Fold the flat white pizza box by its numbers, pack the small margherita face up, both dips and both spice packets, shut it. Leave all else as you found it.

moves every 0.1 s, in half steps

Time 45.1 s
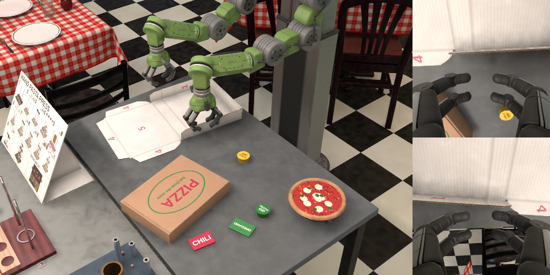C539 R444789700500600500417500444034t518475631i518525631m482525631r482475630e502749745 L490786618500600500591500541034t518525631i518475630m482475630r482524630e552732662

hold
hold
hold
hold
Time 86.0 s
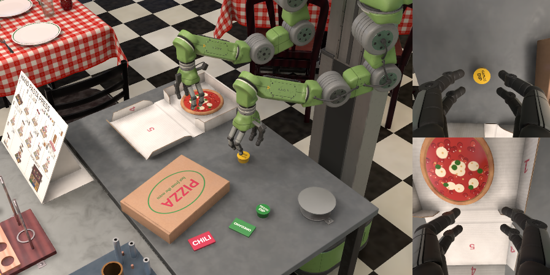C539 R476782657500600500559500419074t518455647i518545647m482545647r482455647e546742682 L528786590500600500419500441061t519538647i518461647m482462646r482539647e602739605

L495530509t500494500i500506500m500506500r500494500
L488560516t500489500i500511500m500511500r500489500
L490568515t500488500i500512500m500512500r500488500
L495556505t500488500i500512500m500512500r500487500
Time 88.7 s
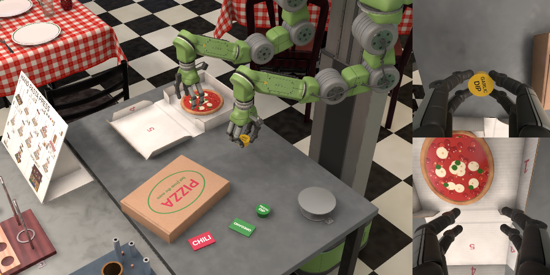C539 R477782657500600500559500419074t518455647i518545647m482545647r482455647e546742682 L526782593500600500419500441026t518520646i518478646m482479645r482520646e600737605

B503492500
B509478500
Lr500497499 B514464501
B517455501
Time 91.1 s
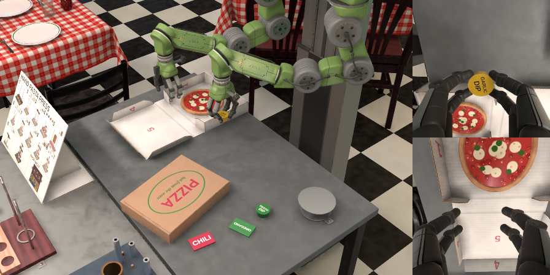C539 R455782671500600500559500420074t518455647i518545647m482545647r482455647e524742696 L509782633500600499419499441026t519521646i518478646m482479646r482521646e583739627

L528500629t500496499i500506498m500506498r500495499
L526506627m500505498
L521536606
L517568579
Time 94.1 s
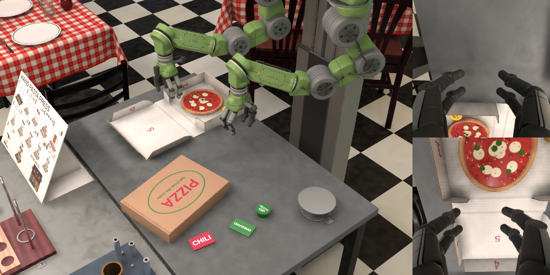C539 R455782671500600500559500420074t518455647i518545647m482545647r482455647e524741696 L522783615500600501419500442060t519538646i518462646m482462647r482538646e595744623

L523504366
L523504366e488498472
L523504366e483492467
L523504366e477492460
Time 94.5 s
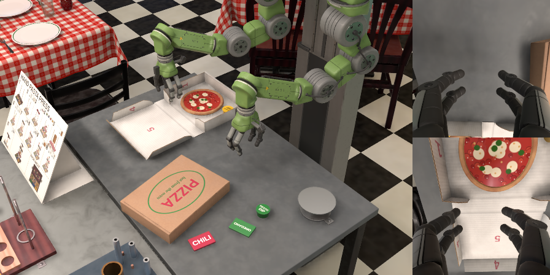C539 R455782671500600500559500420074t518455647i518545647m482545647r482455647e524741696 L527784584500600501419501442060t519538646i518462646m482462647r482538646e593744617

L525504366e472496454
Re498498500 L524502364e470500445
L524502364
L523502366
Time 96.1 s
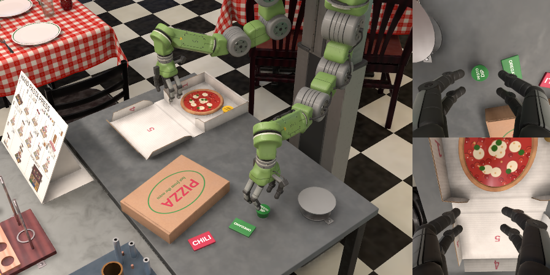C539 R455782671500600500559500420074t518455647i518545647m482545647r482455647e525741696 L537786525500600500419500442060t519538646i518462646m482462647r482538646e581741587

L500498502
hold
hold
L503530507t499495500i500505500m500506500r500494500
L503562510t499489500i500511500m500511500r500489500
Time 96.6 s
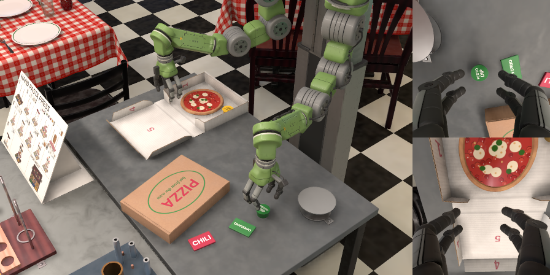C539 R455782671500600500559500420074t518455647i518545647m482545647r482455647e524741696 L537788526500600500419500441059t519537646i518462646m482462647r482538646e581742587

L503570508t500489500i500512500m500512500r500488500
L502554502t500489500i500512500m500512500r500488500
L502540502t500489500i500511500m500512500r500488500
L502526502t500489500i500511500m500512500r500488500
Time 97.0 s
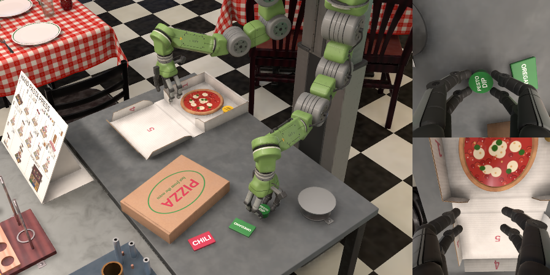C539 R455782671500600500559500420074t518455647i518545647m482545647r482455647e524741696 L537800527500600501419501441031t518523646i518476646m482476647r482524647e582748588

L502512502t500499500i500502500m500503499r500498499
Lt500499499i500506498m500506498r500496498
Lt500498498i500507497m500507496r500496497
Li500506498m500505498
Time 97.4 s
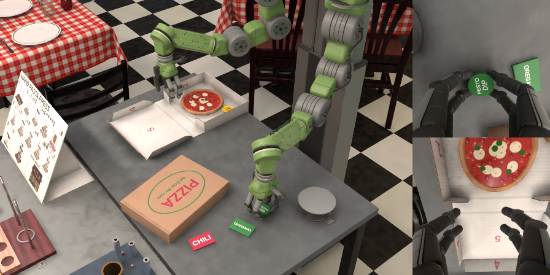C539 R455782671500600500559500420074t518455647i518545647m482545647r482455647e524741696 L537802527500600500419500441026t519521646i518479646m482480646r482521646e582748589

Li500504499
hold
Li500505499r500496499
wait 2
L502498502
L502482502
L502462500t500498500i500504499m500503500r500497500
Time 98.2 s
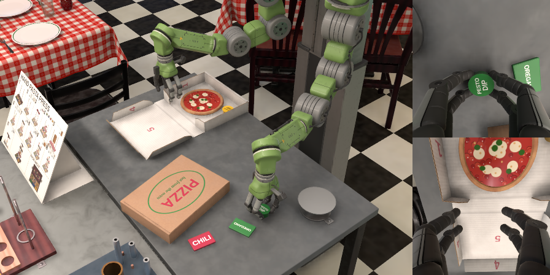C539 R455782671500600500559500420074t518455647i518545647m482545647r482455647e524741696 L538801527500600500419500441026t519521646i518479646m482480646r482520645e582748589

L500436500t500499500i500502499m500501500r500498500
L502426502
L502446502t500498499i500503499m500503499r500497499
Lt500497499i500504499m500504499r500496499
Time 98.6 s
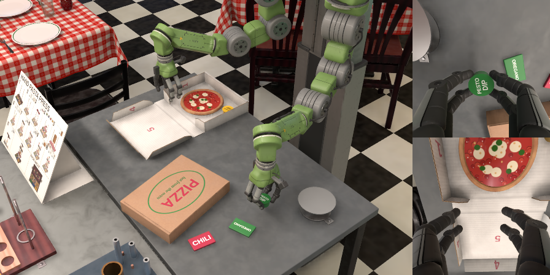C539 R455782671500600500559500420074t518455647i518545647m482545647r482455647e524741696 L538789527500600500419500442027t519522646i518478646m482479646r482521646e582743588

Li500505499m500505499r500495499
hold
L501494504
L497474518
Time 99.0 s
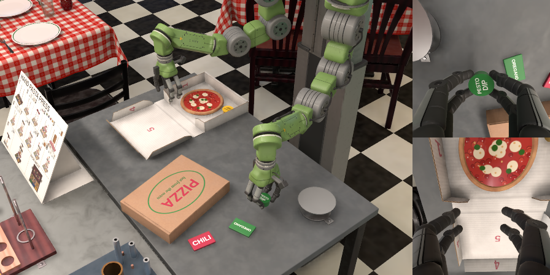C539 R455782671500600500559500420074t518455647i518545647m482545647r482455647e524741696 L537788527500600500419500441027t519521646i518479646m482480646r482521646e581742588

L490456539
L476464579
L467484616
L460496638
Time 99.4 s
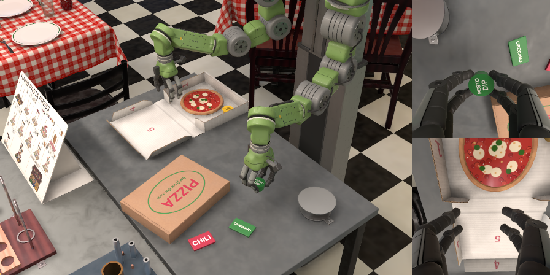C539 R455782671500600500559500420074t518455647i518545647m482545647r482455647e524741696 L533782541500600500419500441027t519521646i518479646m482480646r482521646e583740597

L460498640
L460500640
L460502638
L460502638
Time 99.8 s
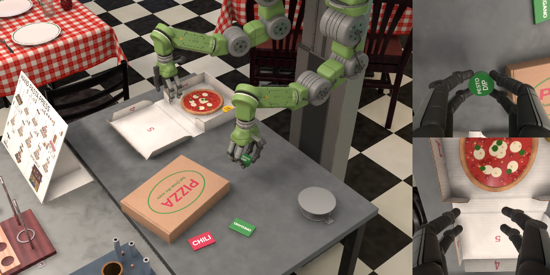C539 R455782671500600500559500420074t518455647i518545647m482545647r482455647e524741696 L525782566500600499419499442027t519521646i518479646m482480646r482521646e586740611

L460500638
L460500638
L462500638
L462500640
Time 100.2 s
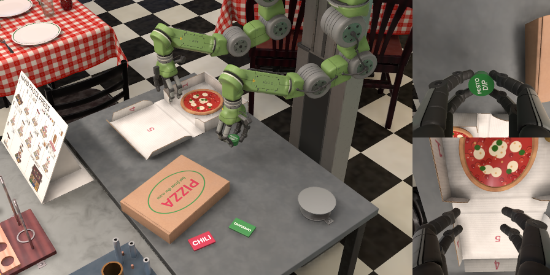C539 R455782671500600500559500420074t518455647i518545647m482545647r482455647e524741696 L515782598500600499419500441027t519521646i518479646m482480646r482521646e587739619

L460498638
L460500638
L460500638
L460500640
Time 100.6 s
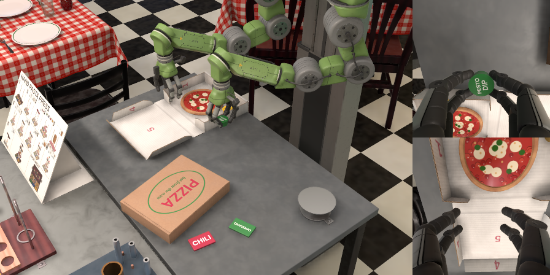C539 R455782671500600500559500420074t518455647i518545647m482545647r482455647e524741696 L507782626500600499419500441027t519521646i518479646m482480646r482521646e582736625

L462504636
L467532616
L475564589
L487578551
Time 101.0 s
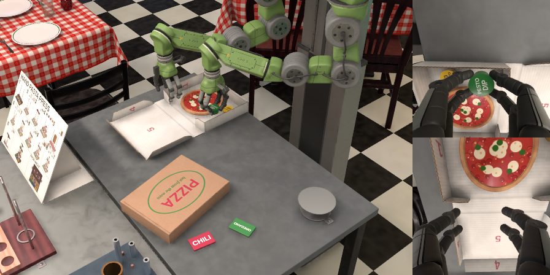C539 R455782671500600500559500420074t518455647i518545647m482545647r482455647e524741696 L499789649501600499419500441027t519521646i518479646m482480646r482521646e573737633

L497572518
L502552500
L502532498t499497499
L502514500
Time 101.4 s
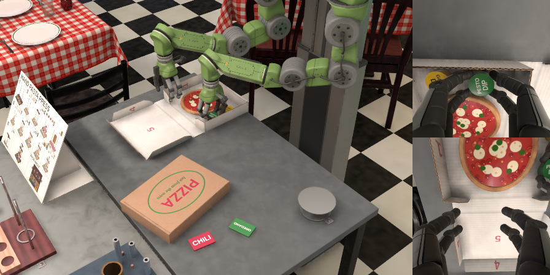C539 R455782671500600500559500420074t518455647i518545647m482545647r482455647e524741696 L499800652500600500419500442027t519521646i518479646m482480646r482521646e573742634

L502504500t500498499i501502499m501501499r501498499
Li501502499m501501499r501498499
Li501502499m501501499r501498499
Lt500499500r501498500
hold
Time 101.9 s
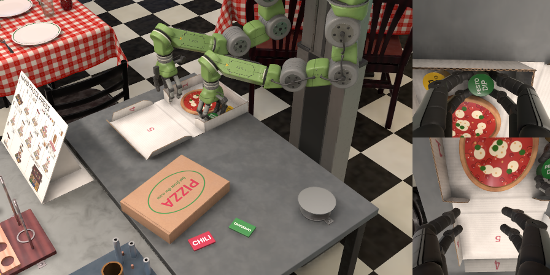C539 R455782671500600500559500420074t518455647i518545647m482545647r482455647e524741696 L498801652500600500419500442027t519521645i518478646m482479646r482521646e573742633

L504498499m501502500
R504496499 Lm501502500
Lr501498499
Lm501502499r501498499
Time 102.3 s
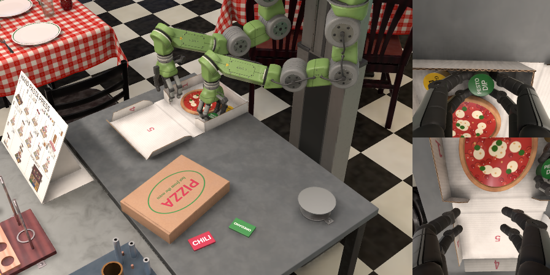C539 R455782671500600500559500420074t518455647i518545647m482545647r482455647e524741696 L499801652500600500419500442027t519522646i518478646m482479646r482521646e574742633

Lm501502499r501498499
Lm501502499r501498499
Li500501500m500501500r500499500
Lt500501500i500500501m500500501r500500501
L504496501i500499500m500499500r500501500
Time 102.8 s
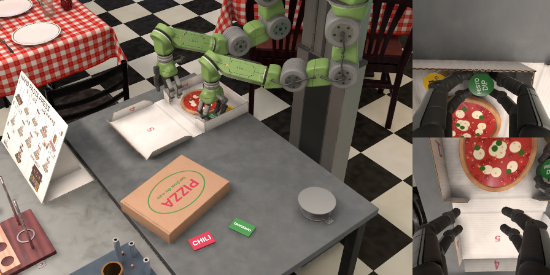C539 R455782671500600500559500420074t518455647i518545647m482545647r482455647e524741696 L499801652500600500419500441028t519522646i518478646m482479646r482521646e574742633

Lt500502500i500498500m500498500r500502500
L502496498t500503500i500497500m500497500r500503500
L502496498t500503500i500497500m500497500r500503500
L502478500t500509500i500491500m500490500r500510500
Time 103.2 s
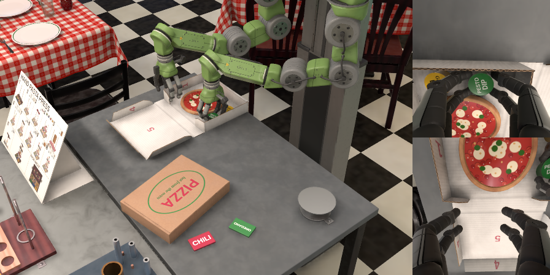C539 R455782671500600500559500420074t518455647i518545647m482545647r482455647e524741696 L499800652500600500419500442034t519525646i518475646m482476646r482524646e574742633

L502448500t500514500i500486500m500485500r500515500
L505422482500498500500t500517500i500483500m500482500r500518500
L509412455500496500500
L514432419500494500500
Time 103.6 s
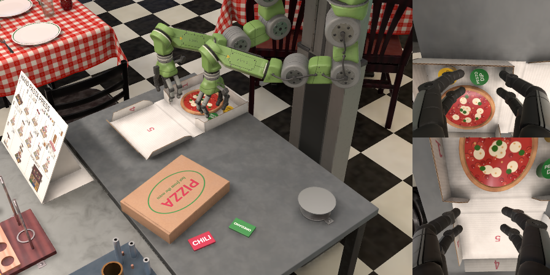C539 R455782671500600500559500420074t518455647i518545647m482545647r482455647e524741696 L499787648499600500420500440066t519542646i518460646m482460646r482540646e574736632

L518468387500494498500
L521494368500492498500
L520502361498492500500
L522504362498492500500
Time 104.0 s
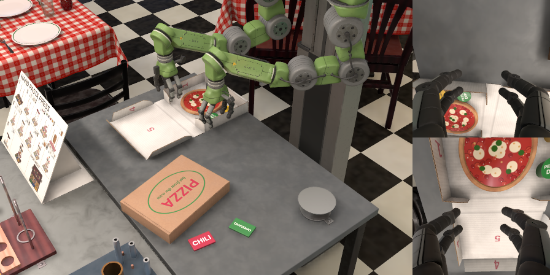C539 R455782671500600500559500420074t518455647i518545647m482545647r482455647e524741696 L503783622500600501423500436070t519544646i518457646m482457646r482543646e579735624

L522504364498490500500
L522502364498490500500
L522502366498492500500
L522502366498492500500
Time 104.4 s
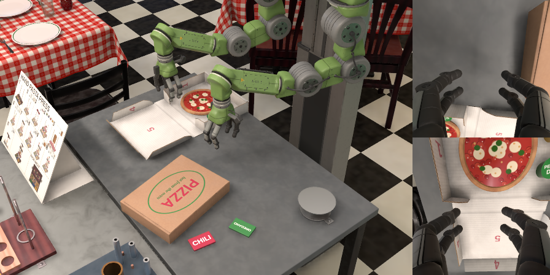C539 R455782671500600500559500420074t518455647i518545647m482545647r482455647e524741696 L507783594500600501427501431070t519544646i518457646m482457646r482543646e580737616

L520504363498492500500
L520502363498492500500
L520502363498490502500
L520502363498490502500
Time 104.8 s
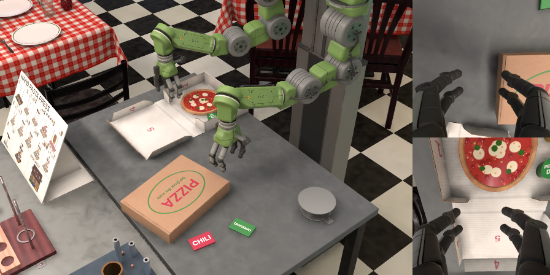C539 R455782671500600500559500420074t518455647i518545647m482545647r482455647e525741696 L511784570500600501431501428070t519544646i518457646m482457646r482543646e576736605

L522502364498492500500
L522502364496492499500
L520502363496492501500
L520502363498490502500
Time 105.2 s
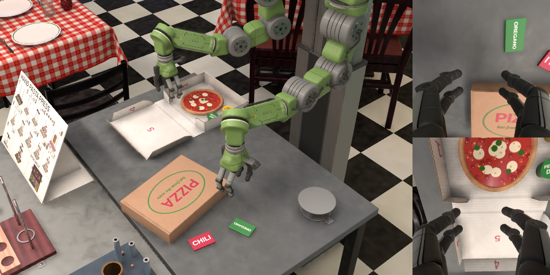C539 R455782671500600500559500420074t518455647i518545647m482545647r482455647e525741696 L516785538500600501436501423070t519544646i518457646m482457646r482543646e571734590

L520500363498490502500
L518500379496492501500
L514500405496494501500
L509498441
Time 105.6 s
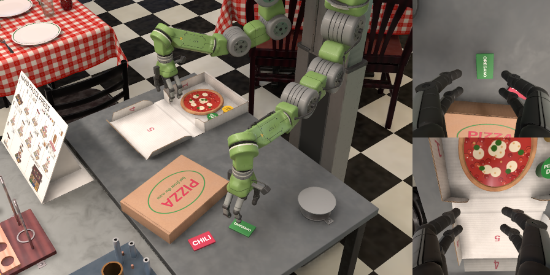C539 R455782670500600500559500420074t518455647i518545647m482545647r482455647e525741696 L520786513500600501441501419070t519544646i518457646m482457646r482543646e568727573

L504496474
hold
L499498504498500500500
hold
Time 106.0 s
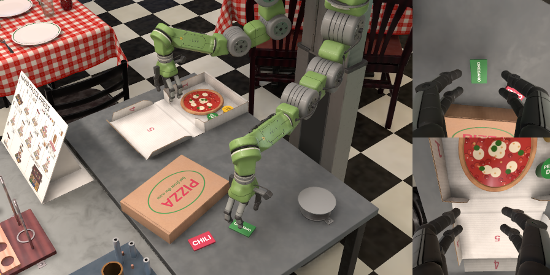C539 R455782671500600500559500420074t518455647i518545647m482545647r482455647e525741696 L520786510500600500441500419070t519544646i518457646m482457646r482543646e567726571

hold
hold
hold
R501500504 L499498504
hold
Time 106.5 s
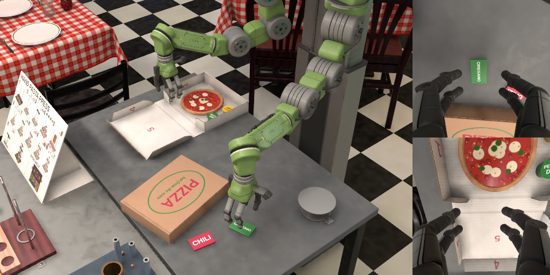C539 R455782671500600500559500420074t518455647i518545647m482545647r482455647e525741696 L520786510500600500441500419070t519544646i518457646m482457646r482543646e567726571

hold
hold
L503530510500496500500t500497500i500503500m500503500r500497500
L504560517500492500500t500494500i500505500m500505500r500495500
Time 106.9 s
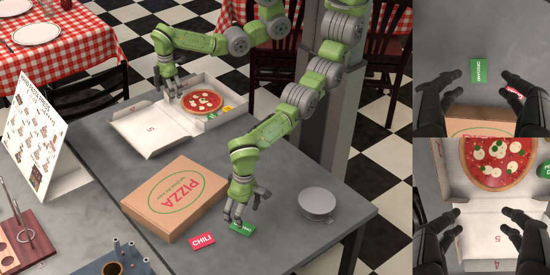C539 R455782671500600500559500420074t518455647i518545647m482545647r482455647e525741696 L520786510500600500441500419070t519544646i518457646m482457646r482543646e567727572

L504570515
L501556506t500495500i500505500m500505500r500495500
L502540502t500495500i500505500m500505500r500495500
L502526502i500505500m500505500r500495500
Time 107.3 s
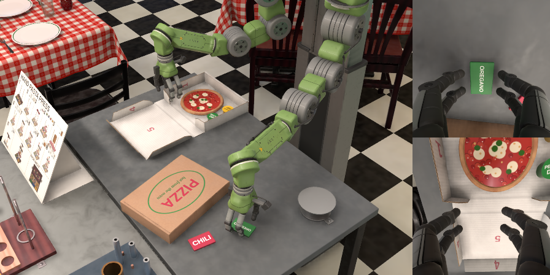C539 R455782671500600500559500420074t518455647i518545647m482545647r482455647e525741696 L520800512500600501444501417059t519537646i518462646m482462646r482538646e567732573

L502512502t500496500i500505500m500505500r500495500
Lt500496500i500505500m500505500r500495500
Lt500496500i500504500m500505500r500495500
Lt500496500i500504500m500505500r500495500
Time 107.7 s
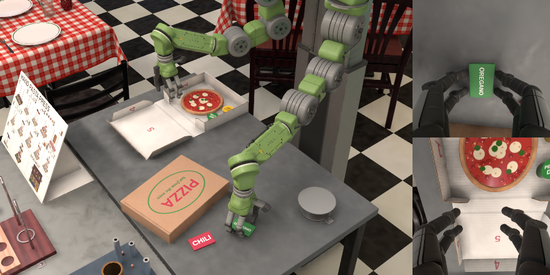C539 R455782671500600500559500420074t518455647i518545647m482545647r482455647e525741696 L520802512500600500444500417047t519531646i518468646m482468646r482532646e568733573

Lt500496500i500504500m500505500r500495500
Lt500496500i500504500m500505500r500495500
Lt500496500i500504500m500505500r500495500
Lt500496500i500504500m500505500r500495500
Lt500496500i500504500m500505500r500495500
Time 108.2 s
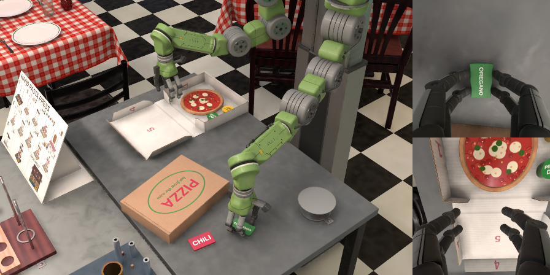C539 R455782671500600500559500420074t518455647i518545647m482545647r482455647e525741696 L520802512500600500444500417039t519527646i518472646m482473647r482527647e568733573

Lt500496500i500505500m500505500r500495500
Lt500496500m500506500r500494500
Lt500495500i500505500m500506499r500494499
Lt500495500i500505500m500506499r500494499
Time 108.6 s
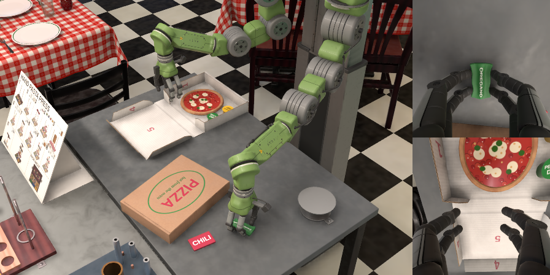C539 R455782671500600500559500420074t518455647i518545647m482545647r482455647e525741696 L520802512500600500444500417032t519523647i518475647m482476647r482524647e568733573

Lt500495500i500505500m500507499r500494499
Lt500495500i500506500r500494500
Lt500494500
Lt500494499i500507499m500506499r500494499
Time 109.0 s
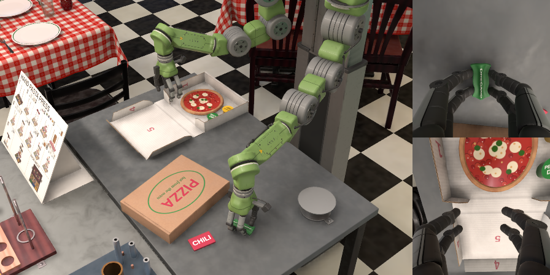C539 R455782671500600500559500420074t518455647i518545647m482545647r482455647e525741696 L520802512500600500444500417026t519519647i518478647m482479647r482521648e568733573

Lt500493499i500507499m500506499r500493499
Lt500494499i500507499m500506499r500493499
L502496502t500495500m500505500
L502478502t500495500i500505500m500505500r500494500
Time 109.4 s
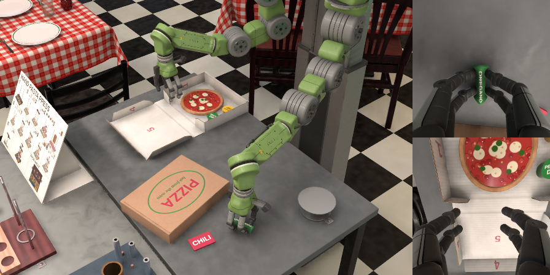C539 R455782671500600500559500420074t518455647i518545647m482545647r482455647e525741696 L520802512500600500444500417013t519513647i518484647m482484647r482515647e568733573

L502456500t500495500i500505500m500505500r500495500
L502434500t500494500i500506500m500506500r500494500
L502428502t500494499i500507499m500506499r500493499
L502448502t500493499i500507499m500507499r500493499
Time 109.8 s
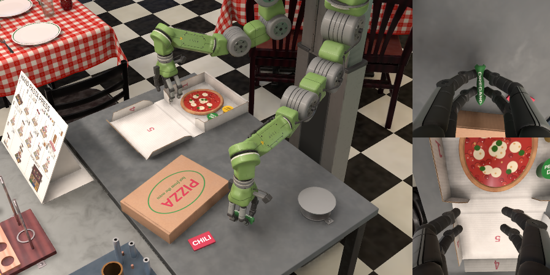C539 R455782671500600500559500420074t518455647i518545647m482545647r482455647e525741696 L520791512500600500444500417006t519509648i518487648m482487648r482512648e568729573

Lt500493499i500508499m500508499r500492499
Lt500498499i500505499r500492499
Li500503499m500508499r500492499
Lt500493497i500509496m500508496r500492496
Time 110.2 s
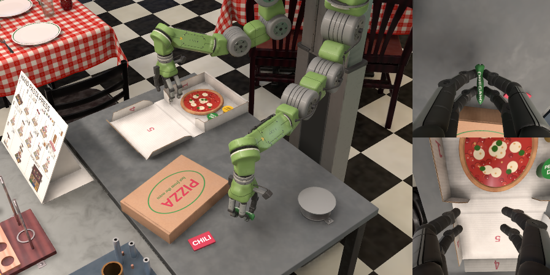C539 R455782671500600500559500420074t518455647i518545647m482545647r482455647e525741696 L520788512500600500444500417004t519508648i518487649m482489649r482510649e568728573

L501494504t500489496i500514494m500513494r500487494
L499476518
L499456538500502500500
L498464581500506500500
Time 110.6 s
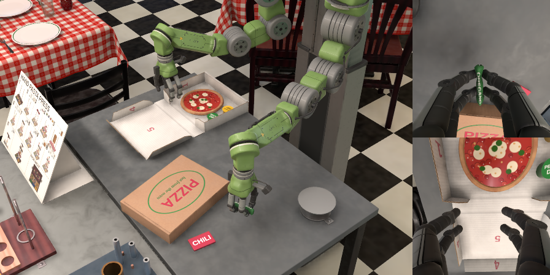C539 R455782671500600500559500420074t518455647i518545647m482545647r482455647e525741696 L520784515500600500444500417002t519506648i518488648m482490648r482509648e568727576

L497482621500508500500
L497498643500510498500
L497498647502510498500
L497500647502510498500
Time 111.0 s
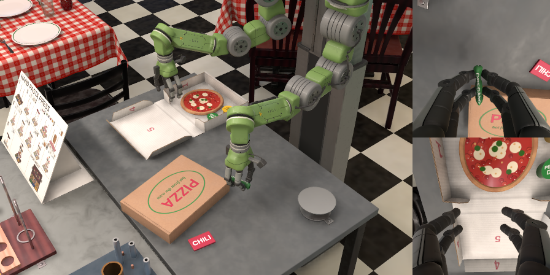C539 R455782671500600500559500420074t518455647i518545647m482545647r482455647e525741696 L519782542500600499439499421002t519506648i518488648m482490648r482509648e575733594

L495502647502510500500
L497502645504510499500
L497502645504510499500
L495500647502508498500
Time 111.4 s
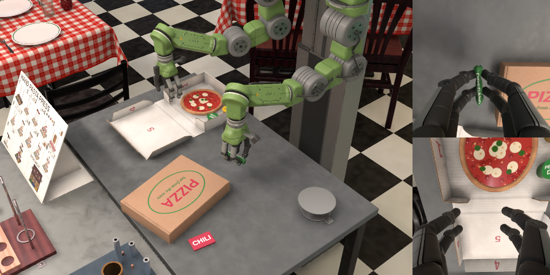C539 R455782671500600500559500420074t518455647i518545647m482545647r482455647e525741696 L517782571500600499433499426002t519506648i518488648m482490648r482509648e583735610

L497502647502508498500
L497500647504510499500
L497500645504510501500
L497502645502510500500
